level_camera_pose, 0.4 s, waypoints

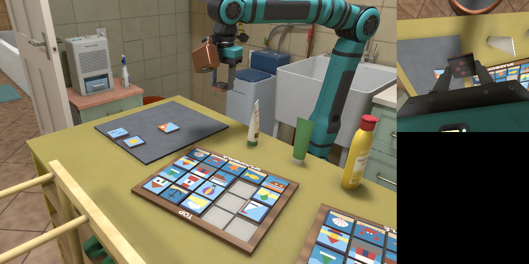R 78 324 937, 0 100 2, 78 1 -62, 54. Camera 507, 0 47 88, 100 -1 0
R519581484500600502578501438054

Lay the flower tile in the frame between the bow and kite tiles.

R524575450504600503600496503044
